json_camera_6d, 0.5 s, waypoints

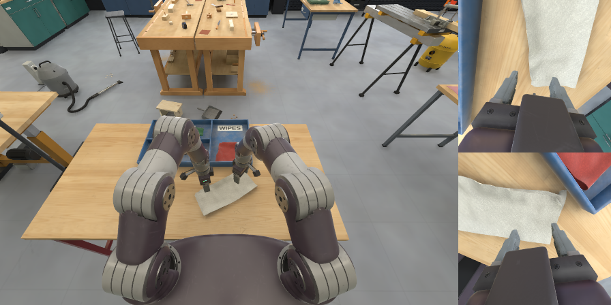R 62 120 931, 0 61 80, 60 -64 48, 68. L -118 154 903, 0 62 79, 26 76 -59, 68. Base. Head 0 52. Camera 1689, 0 -61 -79
{"right": {"position": [0.062, 0.120, 0.931], "rotation": [-0.802, -0.476, 0.362, 0.598, -0.638, 0.485], "gripper": 0.068}, "left": {"position": [-0.118, 0.154, 0.903], "rotation": [0.964, -0.208, 0.163, 0.265, 0.760, -0.593], "gripper": 0.068}, "base": [0.000, 0.000, 0.000], "head": [0.000, 0.909]}

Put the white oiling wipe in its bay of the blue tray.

{"right": {"position": [0.048, 0.169, 0.908], "rotation": [-0.662, -0.597, 0.454, 0.750, -0.523, 0.405], "gripper": 0.068}, "left": {"position": [-0.085, 0.145, 0.925], "rotation": [0.943, 0.261, -0.207, -0.333, 0.741, -0.583], "gripper": 0.068}, "base": [0.000, 0.000, 0.000], "head": [0.000, 0.909]}
